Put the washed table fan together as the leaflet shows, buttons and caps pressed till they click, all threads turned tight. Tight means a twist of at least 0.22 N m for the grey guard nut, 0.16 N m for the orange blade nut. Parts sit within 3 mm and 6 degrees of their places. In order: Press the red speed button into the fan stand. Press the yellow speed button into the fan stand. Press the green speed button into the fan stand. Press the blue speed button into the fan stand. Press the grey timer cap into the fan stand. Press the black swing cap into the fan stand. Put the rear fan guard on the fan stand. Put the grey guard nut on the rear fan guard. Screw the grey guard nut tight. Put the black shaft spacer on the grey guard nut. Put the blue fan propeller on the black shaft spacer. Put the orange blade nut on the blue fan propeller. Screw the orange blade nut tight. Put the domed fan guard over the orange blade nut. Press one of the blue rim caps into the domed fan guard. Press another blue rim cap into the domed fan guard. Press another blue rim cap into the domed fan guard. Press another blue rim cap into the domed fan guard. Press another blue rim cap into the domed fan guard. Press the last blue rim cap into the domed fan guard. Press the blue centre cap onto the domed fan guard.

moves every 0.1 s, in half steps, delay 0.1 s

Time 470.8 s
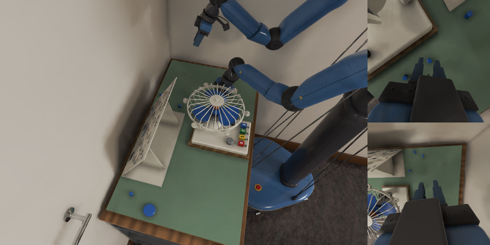C556 R520671478466594505514500599023e607657465 L545736441466592483451498587028e609666384

L496498500
R502498498
hold
L500502500
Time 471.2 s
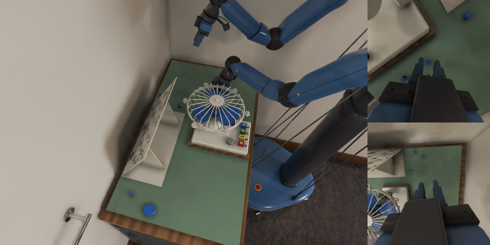C556 R520671477466594505514500599023e607657465 L543736441467593482451500587028e606664387

L500516498
L500530496
L500540496
L500542498
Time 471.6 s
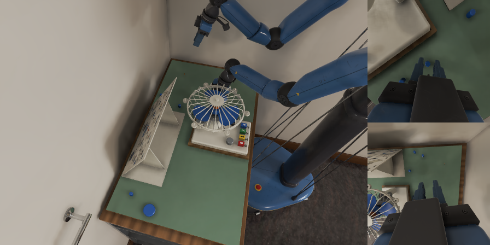C556 R520671478466594505514500599023e607657465 L543740441467593482451500587028e605663387

L502532500
L502520502500500500472
hold
hold
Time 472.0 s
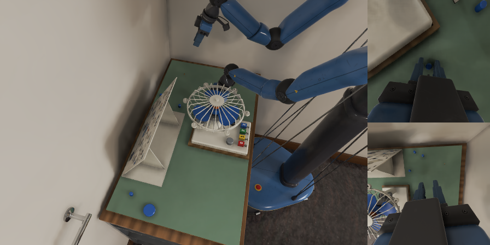C556 R520671477466594505514500599023e607657465 L543747441467593482451500587027e604662390

L500500500
hold
hold
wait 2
L500472500
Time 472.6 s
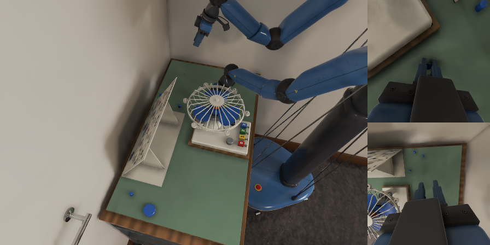C556 R520671477466594505514500599023e607657465 L543747441467593482451500587015e604662390

L500442502500502500500
L497412508496512498500
L492390517493526495500
L484380526498552496500
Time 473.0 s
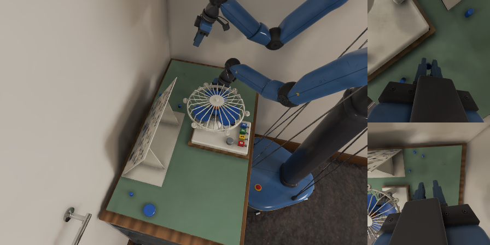C556 R520671477466594505514500599023e607657465 L543735442467593483455501589015e606664387

L477382528500574500500
L476394520502592502500
L479406510504602504500
L480416498507604507500
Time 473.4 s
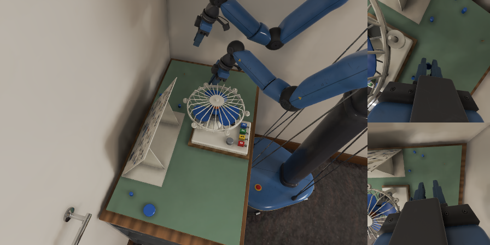C556 R520671478466594505514500599023e607657465 L539710447464593501506501600015e607666383

L481426488505602510500
L480436476503600508500
L476444464498598504500
L478458458494584501500
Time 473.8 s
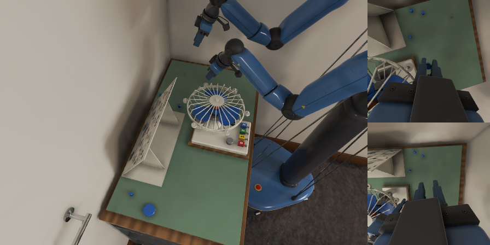C556 R520671477466594505514500599023e607657465 L535694445472591531574500567015e606667375

L480476456491560495500
L487490465493534495500
L494498484498514498500
hold
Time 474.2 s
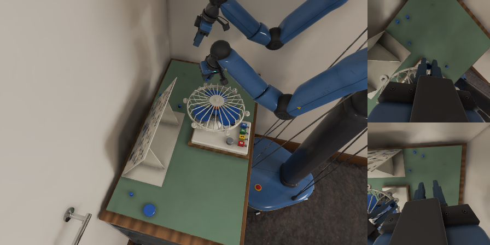C556 R520671477466594505514500599023e607657465 L530688436490592537597500525015e598665374

L502498500
hold
L500502500
L498508500
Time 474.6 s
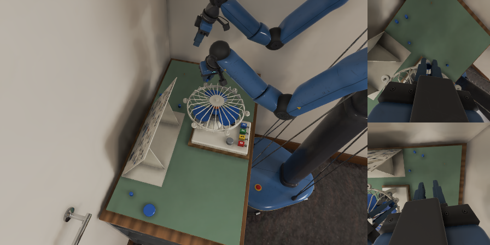C556 R520671477466594505514500599023e607657465 L530687435490592537597500524015e597665374

L498512498
L498512498
L500510500
L502510500
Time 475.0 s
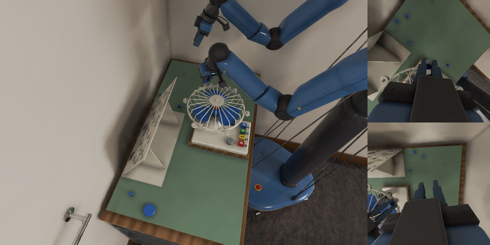C556 R520671477466594505514500599023e607657465 L530690435491592537597500524015e598665374

L502510500
L500510500
L500510500
L500512500
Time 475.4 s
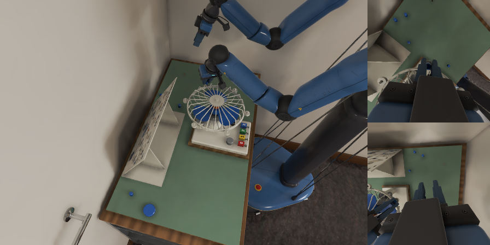C556 R520671477466594505514500599023e607657465 L530692435490593537597500524015e599666373

L500512500
L500512502
L500518502
L500518502498500498500
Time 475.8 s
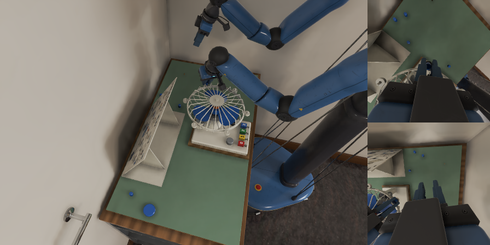C556 R520670477466594505514500599023e607657465 L530693435490592537597501524015e599666373

L498502502500500500500
L498502502500500498500
hold
hold
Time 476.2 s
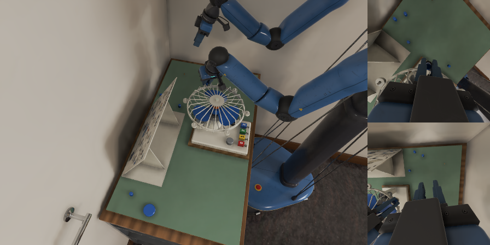C556 R520671477466594505514500599023e607657465 L530693435491593536597500524015e599666373

L498502502500500502500
hold
R496502502500500500505
R476504500500498500500
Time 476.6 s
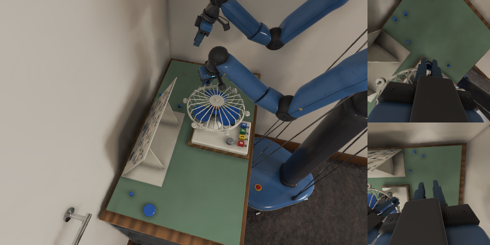C556 R520670477466594505514500599023e607657465 L530693435491593536597500524015e599666373

R448506499500496500500 L500500502500500500510
R415510496500494502500 L498500502500500500508
R391512494500490504500
R383512495500488504500 L500480502
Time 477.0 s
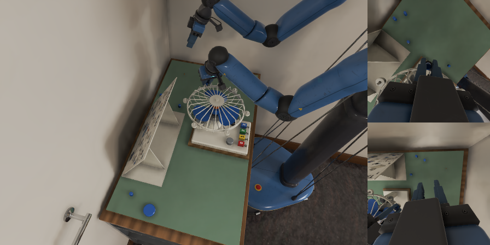C556 R506673477466594504510500599028e596648466 L530693435491593536597500524025e599666373

R385512495500488504500 L502454500500498500500
R407508495500490504500 L502442478502486500500
R433504496500494504500 L503444445504468502500
R464502497 L506458413506456503500
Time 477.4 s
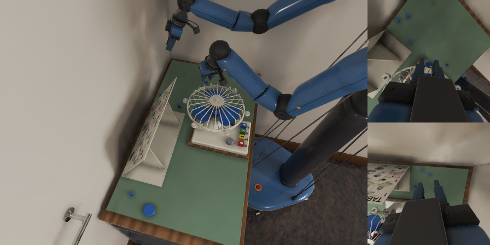C556 R483675476464593501502500600028e582631466 L530684432488592536595500532023e599666372

R488498497 L507474389508450503500
L506484375511444505500
L506488373511440509500
L504486373509438511500
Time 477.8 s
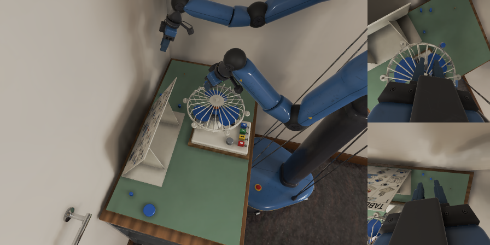C556 R480675476463593501502500600028e581629466 L531678411472589535579500562023e608670363

L502484371507436511500
L504484369507434513500
L506484369506434516500
L507484367503438514500
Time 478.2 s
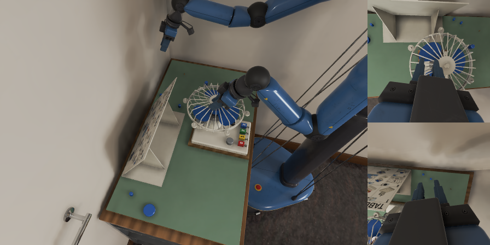C556 R480675476463593501502500600028e581630466 L532675383450584523541499591023e624672355

L507486365501442512500
L507486367499448510500
L508488373497456508500
L508490395496468504500
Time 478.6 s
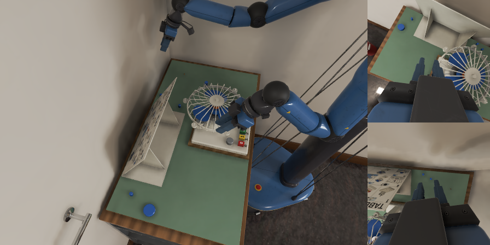C556 R480675476463593501502500600028e581630466 L534671350437578497495499600023e636672355

L507492425498478502500
L504496457
L502500484498496500500
hold
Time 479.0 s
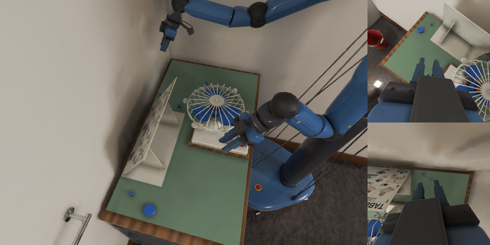C556 R480675476463593501502500600028e581630466 L535670336437577488482500598023e635672356

L500500500
hold
R500502500 L500502500
R500510500e502512500 L500510500e500510500
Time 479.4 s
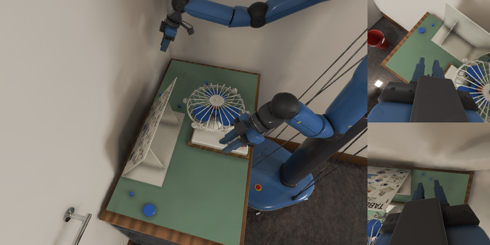C556 R480675476463593501502500600028e581630466 L535670336437577488481500598023e635672356

R502520500e502524500 L500520500e500522500
R502530500e500534500 L500530500e500532500
R500536500e500538500 L500538500e500538500
R500546500e500542500 L500546500e504542502
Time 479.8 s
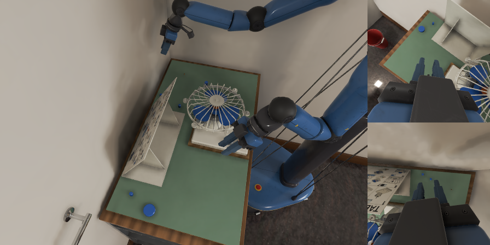C556 R480681476463593501502500600028e581634466 L535675336437577488481500598023e635676356

R500552500e500542500 L500552500e508540501
R500546500e500540500 L500546500e506540501
R500540500e500540500 L502538500e502540500
R500538500e500540500 L502536500e500540500
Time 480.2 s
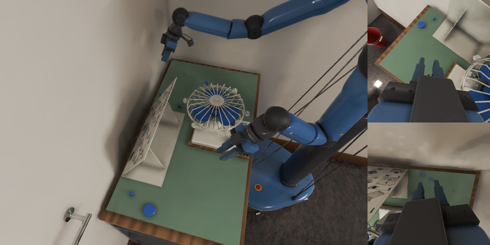C556 R480692476463593501502500600028e581643466 L535686336437577488481500598023e637685356

R500540500e500542500 L500540500e500540500
R500540500e500542500 L500542500e500540500
R500538500e500542500 L500538500e498542500
R500540500e500542500 L500540500e498542500
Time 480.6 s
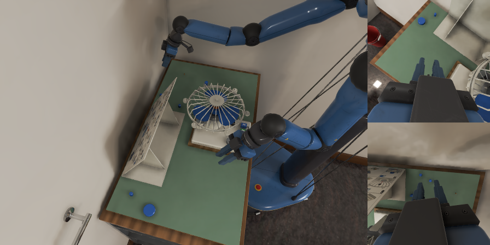C556 R480701476463593501502500600028e581652466 L535695336437577488481500598023e637694356

R502542500e500544500 L500542500e500542500
R502540500e502544500 L500540500e500542500
R500540500e500542500 L500538500e500540500
R500540500e500540500 L500540500e502540500
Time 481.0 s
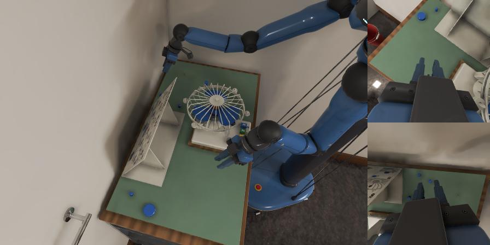C556 R480711476463593501502500600028e581664466 L535705336437577488481500598023e636706356

R500538500e500540500 L502538500e500540500
R500538500e500542500 L502538500e500540500
R500540500e500542500 L500542500e500540500
R500540500e500542500 L500540500e500540500
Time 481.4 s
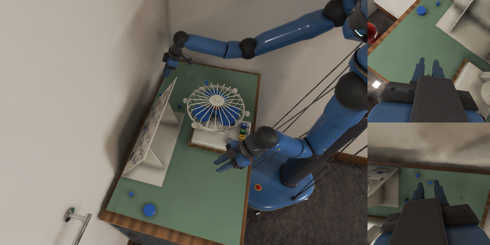C556 R480720476463593501502500600028e581673466 L535715336437577488481500598023e637715356

R500540500e500542500 L500538500e500540500
R500540500e500542500 L500540500e500540500
R502540500e500542500 L500540500e500542500
R502538500e500542500 L500538500e498540500
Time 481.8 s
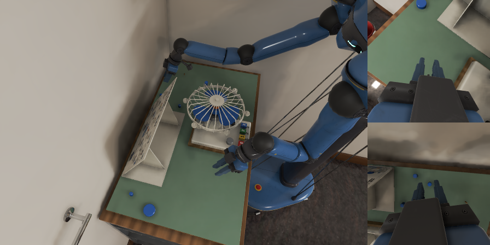C556 R480729476463593501502500600028e581682466 L535724336437577488481500598023e636724356

R500534500e500540500 L500534500e496540498
R500526500e498538500 L500528500e492542499
R500516500e500526500 L500518500e494528499
R500508500 Le498510500
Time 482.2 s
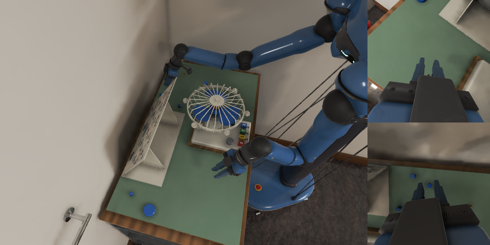C556 R480735476463593501502500600028e581689466 L535729336437576488481500598023e635731356

hold
hold
L502502500
hold
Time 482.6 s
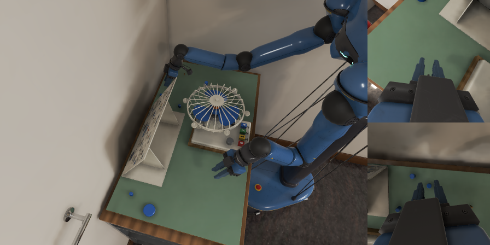C556 R480735476463593501502500600028e581690466 L535730336437577488481500598023e635732356

hold
R500512498
R502528496
R502542496
R502546498
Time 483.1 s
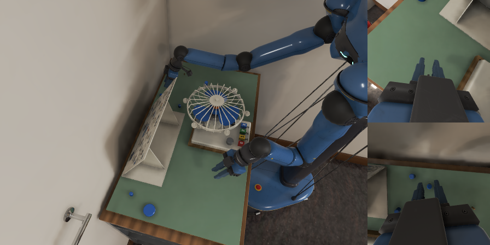C556 R480739475463593501502500600028e581690466 L535730336437577488481500598023e635732356

R500536500
R500522500500500502472
R500510500
hold
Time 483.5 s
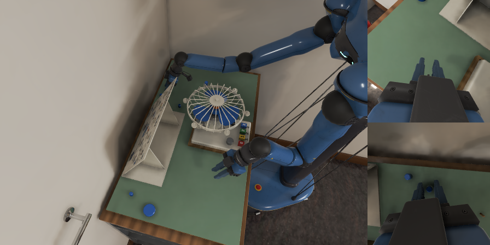C556 R480747475463593501502500600028e582691466 L535730336437577488481500598023e635732356

hold
hold
hold
hold
hold
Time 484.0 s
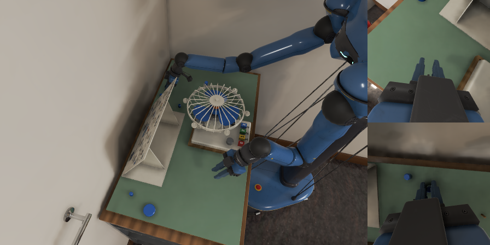C556 R480747475462593501502500600015e582691466 L535730336437577488481500598023e635732356

R502474500
R502446498500498498500
R510424479500492496500
R522414456499486494500
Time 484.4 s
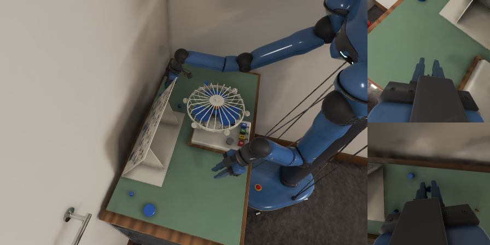C556 R481739475463593501500500600015e582691466 L535730336437577488481500598023e635732356

R534416432500482496500
R542422416500480498500
R548426409500478502500
R548426409499476506500
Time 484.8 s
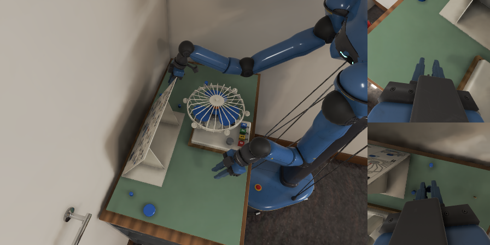C556 R488721459464593496487500599015e583694461 L535730336437577488481500598023e635732356

R548424409499474508500
R546422409499472510500
R539420406499470512500
R531422403499470512500
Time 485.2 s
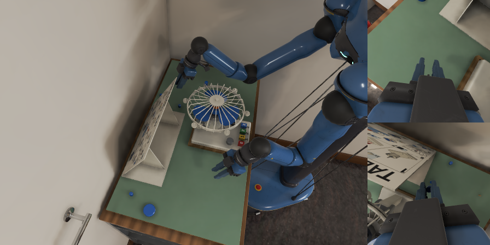C556 R499702437458590486464498593015e587698451 L535730336437577488481500598023e635732356

R516426396499472510500
R503434389499472508500
R495446384498474502500
R493456380500478498500
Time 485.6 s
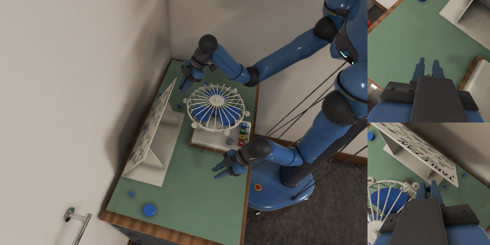C556 R501687413457587477446496584015e583691440 L535730336437577487481500598023e635732356

R500470377502478496500
R514484378503480494500
R533502386503484490500
R549516399503488488500
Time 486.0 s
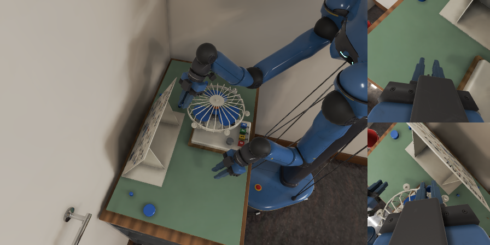C556 R503683389464590473435497576015e581682429 L535730336437577487481500598023e635732356

R547522427503492490500
R538518456503494494500
R522510482
hold
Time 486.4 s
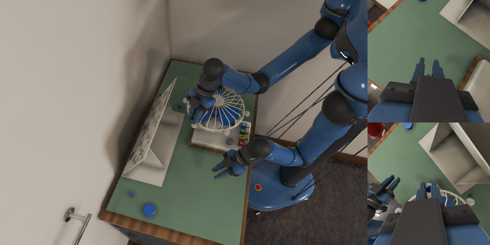C556 R512687375472592474431499572015e585681420 L535730336437577488481500598023e635732356

R500500502500500498500
hold
hold
R500500500
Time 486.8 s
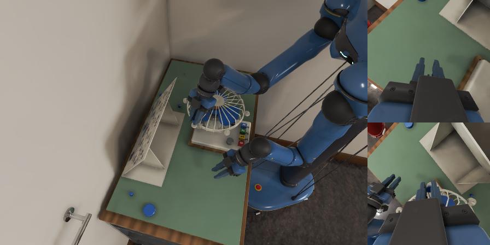C556 R512688375473593474431500572015e585681420 L535730336437577488481500598023e635732356

R500504500
R500508502
R500510504
R500512502
R500512500
